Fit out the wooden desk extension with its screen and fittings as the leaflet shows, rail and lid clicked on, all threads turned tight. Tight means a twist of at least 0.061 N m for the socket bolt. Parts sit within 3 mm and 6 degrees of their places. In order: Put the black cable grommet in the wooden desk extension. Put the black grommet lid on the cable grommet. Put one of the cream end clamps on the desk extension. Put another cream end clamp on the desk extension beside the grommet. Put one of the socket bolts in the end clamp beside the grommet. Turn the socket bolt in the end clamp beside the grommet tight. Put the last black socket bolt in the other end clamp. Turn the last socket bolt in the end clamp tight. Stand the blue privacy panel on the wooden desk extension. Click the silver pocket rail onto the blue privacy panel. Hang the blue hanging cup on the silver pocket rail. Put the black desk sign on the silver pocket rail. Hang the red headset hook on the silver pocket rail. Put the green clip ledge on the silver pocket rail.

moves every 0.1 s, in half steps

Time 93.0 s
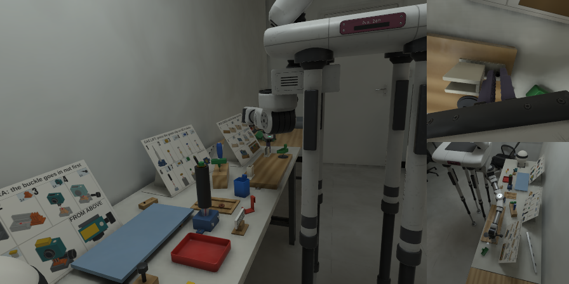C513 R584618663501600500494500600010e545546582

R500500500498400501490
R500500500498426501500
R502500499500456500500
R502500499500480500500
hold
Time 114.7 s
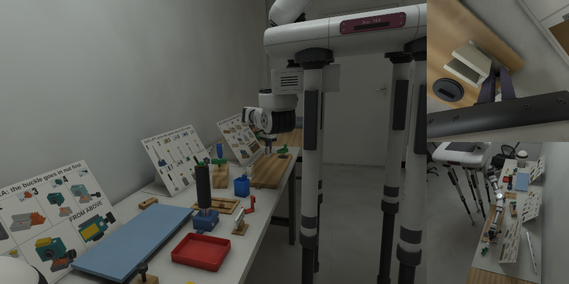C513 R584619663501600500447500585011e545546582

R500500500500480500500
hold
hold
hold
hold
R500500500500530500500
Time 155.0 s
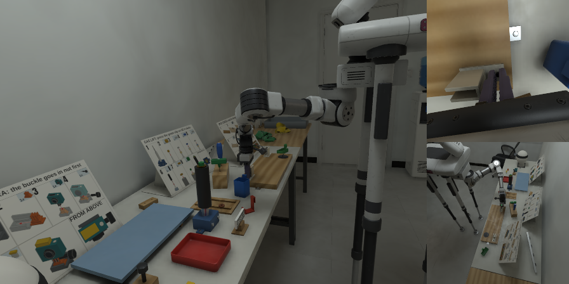C513 R534619560500600501459501409007e532521478

R497500499501604502500
R497500499501604502500
R497500499501600502510
R497500499499574503504
R498500501498544501500
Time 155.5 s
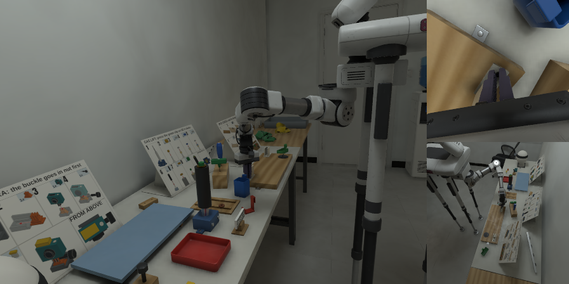C513 R534619560500600501405500468007e532520478

R498500501500520500500
R500500500
hold
hold
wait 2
R500500500500470500500
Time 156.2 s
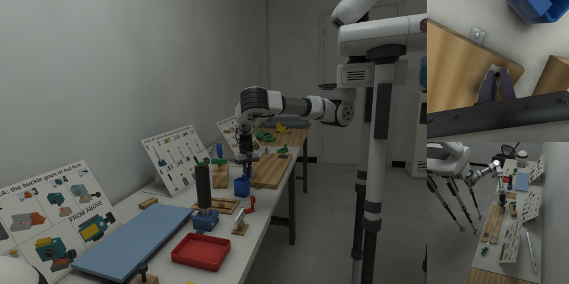C513 R534619560500600501404500473011e532520478

R500500500498438501500
R500500500498416501500
R500500500500402500500
R500500500502396499500
R500500500500396500500
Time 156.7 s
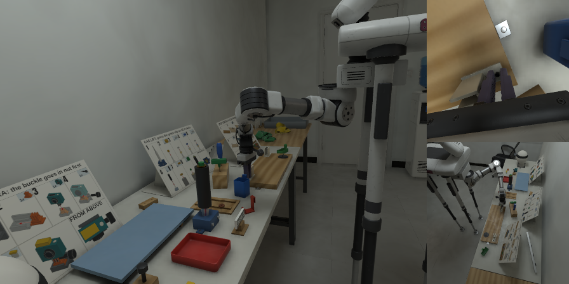C513 R534619560500600501450500413011e532521478

R500500500500396500500
R498500501500396500500
R500500500499394498500
R500500500499394498500
R500500500500396500500
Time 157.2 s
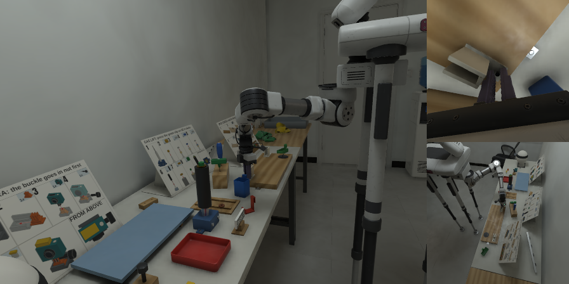C513 R534619560500600500545500410011e532521478

R500500500500396500500
R500500500500396500500
R500500500500396500500
R500500500500396500500
R500500500500394500500
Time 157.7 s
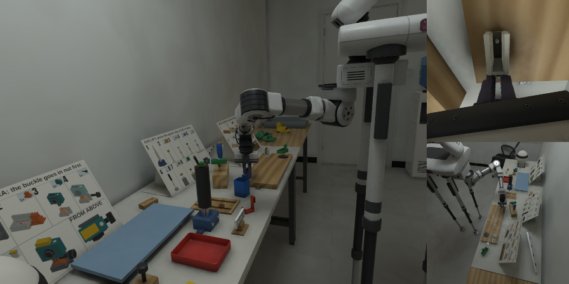C513 R534619560500600501599500486011e532522478

R500500500500394500500
R502500499500396500500
R500500500500396500500
R500500500499396498500
R500500500499396498500
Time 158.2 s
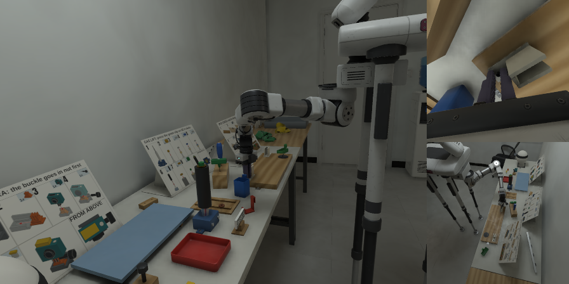C513 R534619560500600501567499575011e532523477

R500500500500394500500
R500500500500394500500
R500500500500396500500
R500500500500396500500
R500500500500396500500
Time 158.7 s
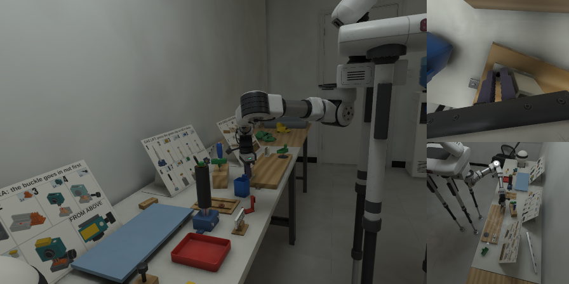C513 R534619560500600501475499597011e532524476

R500500500499396498500
R500500500499400498489
R500500500500426500500
R500500500500456500500
R500500500500478500500
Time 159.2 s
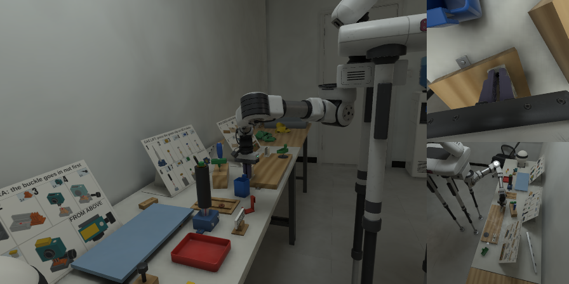C513 R534619560500600501416499554007e532524476

hold
hold
hold
hold
R499500503500532500500
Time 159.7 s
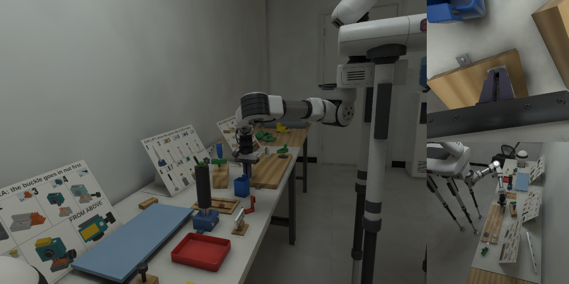C513 R534619560500600501415499553007e532524476

R499500503500564500500
R501500502500586500500
R501500502501598502500
R500500500501604502500
R500500500500604500500
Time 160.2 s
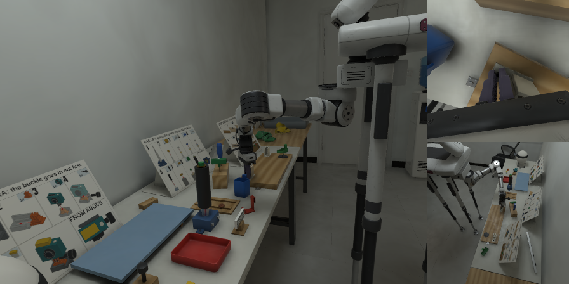C513 R534619560500600501485499599007e532523477

R500500500500604500500
R502500499500604500500
R502500499500606500500
R502500499500606500500e501504497
R502500499500604500500
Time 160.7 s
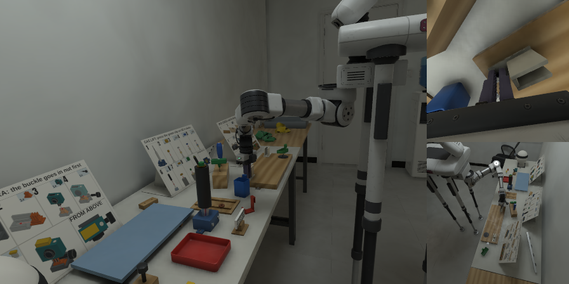C513 R534619561500600501574499568007e532523477

R501500497500604500500
R501500497500604500500
R501500497500604500500
R501500497500604500500
R498500497498604501500
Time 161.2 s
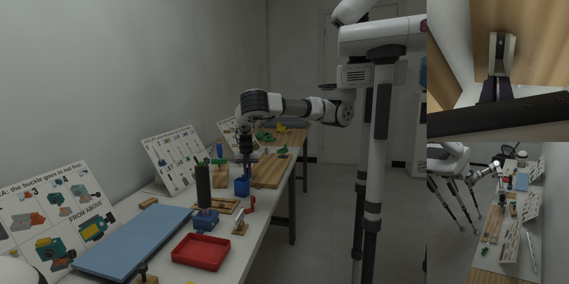C513 R534619561500600501597500477007e532522477

R498500497498606501500
R498500497500606500500
R498500497500604500500
R498500497498604501500
R496500498499604503500
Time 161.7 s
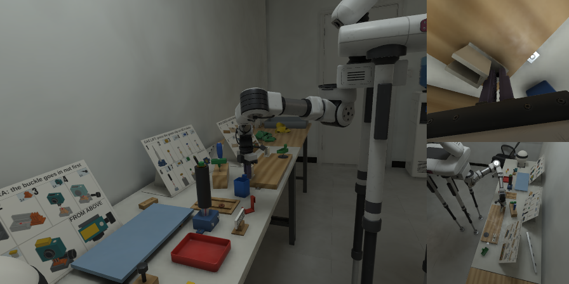C513 R534619561501600500535500406007e532521478

R496500498499604503500
R496500498501604502500
R497500499500604500500
R497500499499604503500
R497500499501604502500
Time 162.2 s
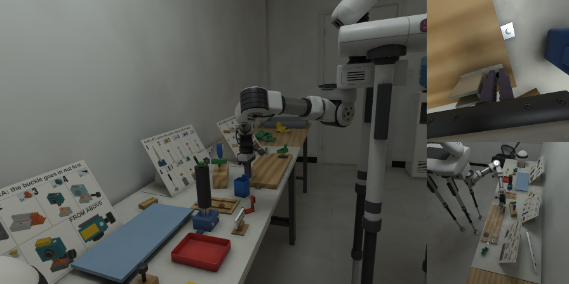C513 R534619560500600501442500418007e532520478

R497500499501606502500
R497500499501600502510
R498500501501574502504
R498500501500544500500
R498500501498520501500
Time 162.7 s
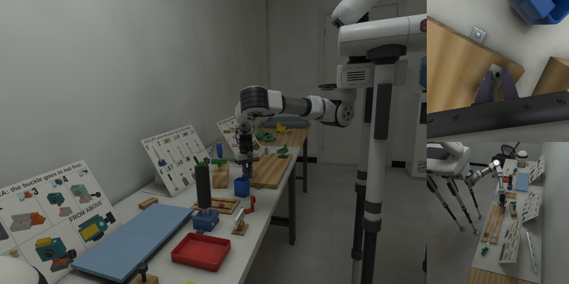C513 R534619560500600501404500472017e532520478

hold
hold
R500500500500500500500
hold
hold
hold
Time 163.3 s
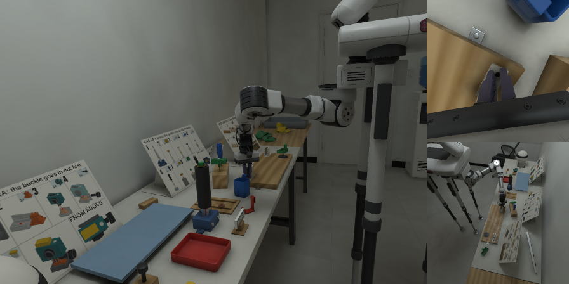C513 R534619561500600500404500474011e532520479

hold
hold
R500500500500470500500
R500500500500438500500
R500500500500414500500
R500500500500402500500
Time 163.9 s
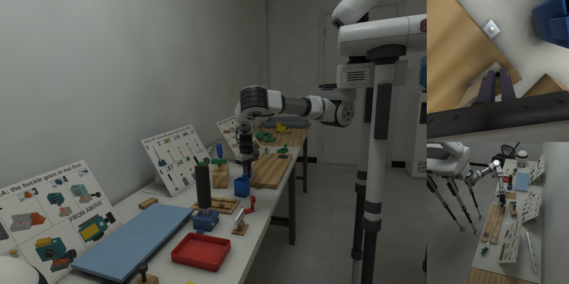C513 R534619561500600500427500431011e532520479

R500500500500396500500e499510496
R500500500500396500500
R500500500500396500500
R500500500500396500500
R500500500500396500500
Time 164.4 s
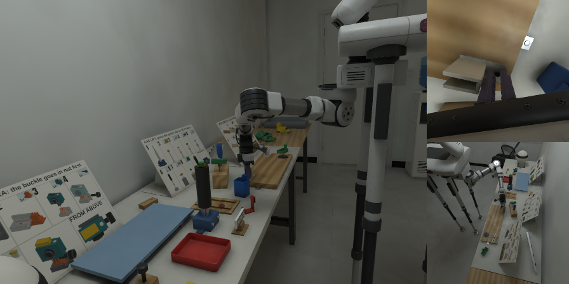C513 R534619560500600500516500401011e532521478

R500500500500394500500
R500500500500394500500
R500500500500396500500
R500500500500396500500
R500500500500396500500
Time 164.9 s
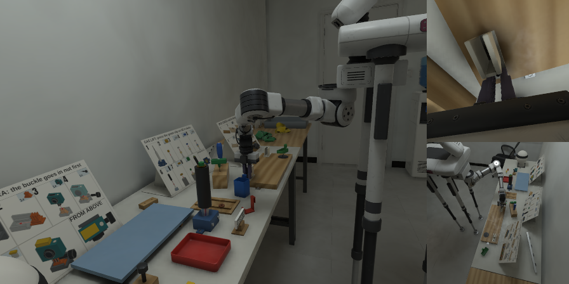C513 R534619560500600500591500458011e532522478

R500502500500396500500
R500502500500396500500
R500500500500394500500
R500498500500394500500
R500500500500396500500
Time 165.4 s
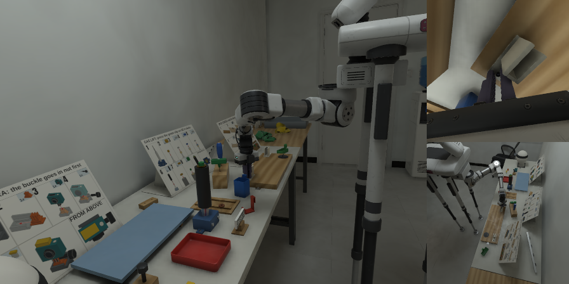C513 R534619560500600500585500552011e532523477

R500500500500396500500
R500500500500396500500
R500500500500396500500
R500500500500396500500
R500500500500394500500
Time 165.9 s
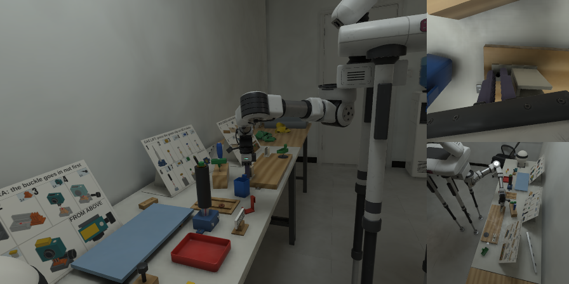C513 R534619560500600501505499600011e532524477

R500500500500394500500
R500500500500396500500
R500500500500396500500
R500500500500400500489
R500500500500426500500
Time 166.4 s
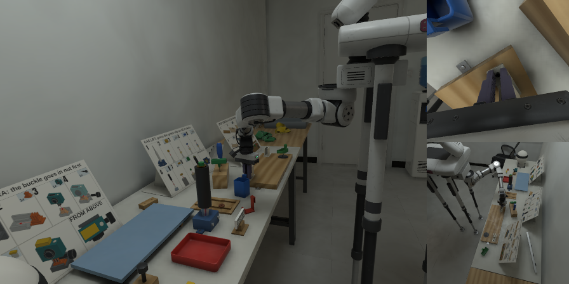C513 R534619560499600501422499563011e532525476

R500500500499456498500
R500500500500480500500
hold
hold
R500500500500500500500
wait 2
R500500500500530500500
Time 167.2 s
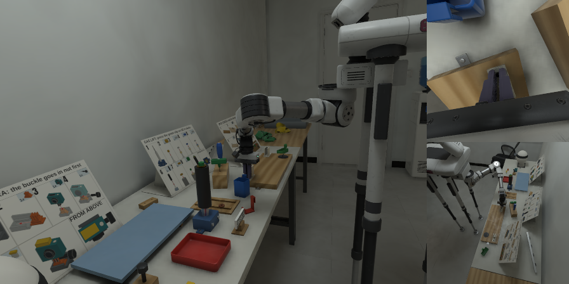C513 R534619560500600501414499551007e532526476

R500500500500562500500
R500500500500586500500
R500500500500598500500
R500500500500604500500
R500500500500604500500
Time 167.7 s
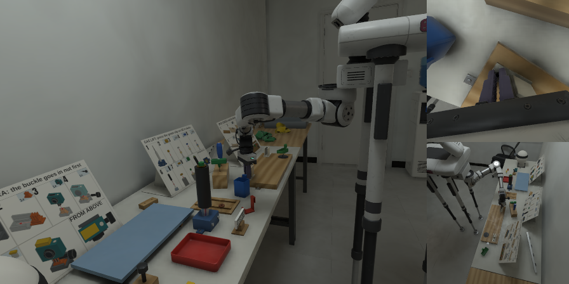C513 R534619560500600501476499597007e532524476

R500500500500604500500
R500500500500604500500
R500500500502604499500
R500500500502604499500
R499500498501606502500
